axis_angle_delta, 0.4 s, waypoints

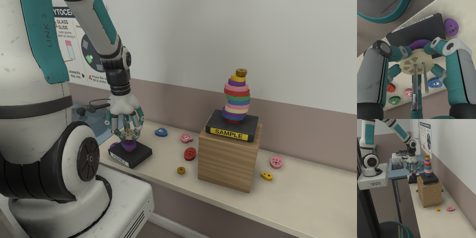R 389 148 106, -2 1 -100, 100 6 -2, 45, tips 0 -27 146, 32 -11 146, 20 28 146, -17 24 146, -34 -11 146. Camera -78 -296 523, 76 40 -51, 45 -89 -3

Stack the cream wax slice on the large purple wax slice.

position: 0.0 0.0 -1.9; rotation: 0.36 -0.92 -0.15 0.2; gripper: 3.0; thumb: 0.0 1.2 -0.6; index: -1.7 0.9 -0.8; middle: -1.1 -1.6 -0.7; ring: 1.0 -1.5 -0.8; little: 1.8 0.8 -0.7
